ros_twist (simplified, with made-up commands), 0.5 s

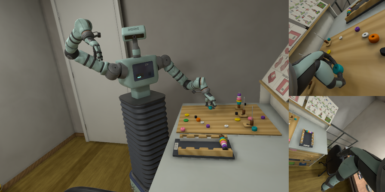R 338 -422 513, 0 0 -100, 100 0 0, 81, tips 13 -10 103, 18 89 104, 3 90 105. L 481 271 55, 0 0 -100, -100 1 0, 13, tips 15 -21 91, 15 -56 92, 5 -37 56. Base. Camera 1289 -704 565, -84 47 -29, 52 85 -13

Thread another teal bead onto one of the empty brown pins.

right_twist: {linear: {x: 0.002, y: 0.001, z: 0.000}, angular: {x: 0.00, y: 0.00, z: 0.00}}
right_gripper: {position: 0.081}
right_thumb: {thumb_x: 0.000, thumb_y: 0.000, thumb_z: 0.000}
right_index: {index_x: 0.000, index_y: 0.000, index_z: 0.000}
right_middle: {middle_x: 0.000, middle_y: 0.000, middle_z: 0.000}
left_twist: {linear: {x: 0.155, y: 0.105, z: 0.107}, angular: {x: 0.00, y: -0.01, z: 0.00}}
left_gripper: {position: 0.000}
left_thumb: {thumb_x: 0.000, thumb_y: 0.000, thumb_z: 0.000}
left_index: {index_x: 0.000, index_y: 0.000, index_z: 0.000}
left_middle: {middle_x: 0.000, middle_y: -0.001, middle_z: -0.006}
cmd_vel: {linear: {x: 0.000, y: 0.000}, angular: {z: 0.000}}
